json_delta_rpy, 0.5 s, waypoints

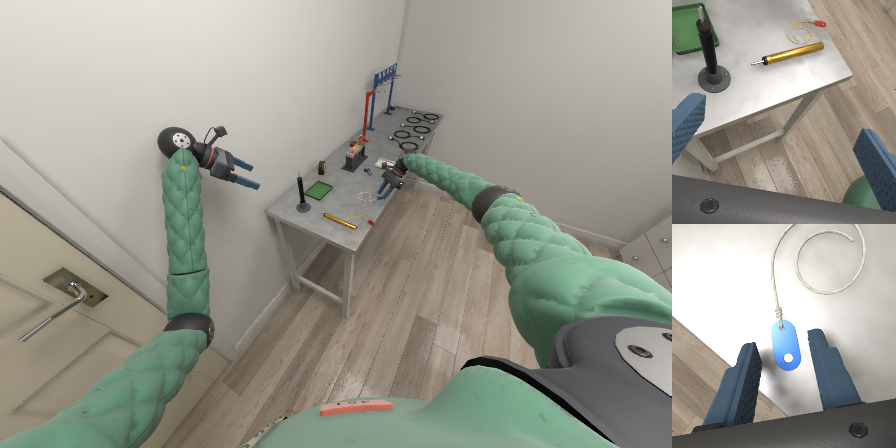R 953 -477 26, -5 50 -87, 100 9 0, 36. L 821 85 315, 11 -73 -67, -99 -17 3, 110. Camera 145 -24 737, 67 -18 -72, -25 -97 0

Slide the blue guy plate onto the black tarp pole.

{"right": {"position": {"x": 0.2, "y": 2.6, "z": -11.3}, "rotation": {"roll": -0.1, "pitch": -0.1, "yaw": 0.0}}, "left": {"position": {"x": -0.4, "y": 0.2, "z": 0.3}}}
